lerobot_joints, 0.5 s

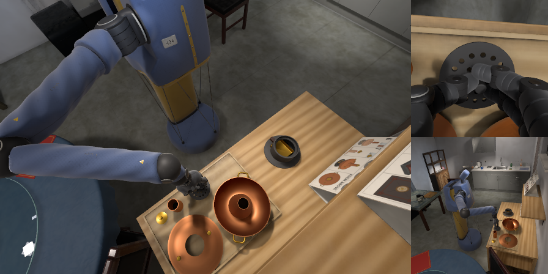R joints 106 58 -118 116 -65 1 57, 678 -342 75, 7 12 -99, 1 99 12, 0, tips 0 -12 175, 15 -1 173, -15 16 179. Torso joints 700. Base. Camera 869 -349 978, -37 20 -91, 61 79 -8
{"j1.pos": 105.6, "j2.pos": 58.3, "j3.pos": -118.0, "j4.pos": 116.3, "j5.pos": -65.2, "j6.pos": 1.0, "j7.pos": 57.0, "grip.pos": 0, "thumb_x.pos": 0.0, "thumb_y.pos": -12.5, "thumb_z.pos": 175.2, "index_x.pos": 15.2, "index_y.pos": -0.6, "index_z.pos": 173.5, "middle_x.pos": -15.2, "middle_y.pos": 15.6, "middle_z.pos": 178.7, "t1.pos": 700.0, "forward.pos": 0.0, "left.pos": 0.0, "turn_left.pos": 0.0}

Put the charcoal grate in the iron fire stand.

{"j1.pos": 109.3, "j2.pos": 52.5, "j3.pos": -114.8, "j4.pos": 120.7, "j5.pos": -68.1, "j6.pos": 3.9, "j7.pos": 67.8, "grip.pos": 0, "thumb_x.pos": 0.0, "thumb_y.pos": 4.1, "thumb_z.pos": 167.4, "index_x.pos": 15.2, "index_y.pos": -5.2, "index_z.pos": 171.3, "middle_x.pos": -15.2, "middle_y.pos": -5.4, "middle_z.pos": 169.7, "t1.pos": 699.5, "forward.pos": 0.0, "left.pos": 0.0, "turn_left.pos": 0.0}
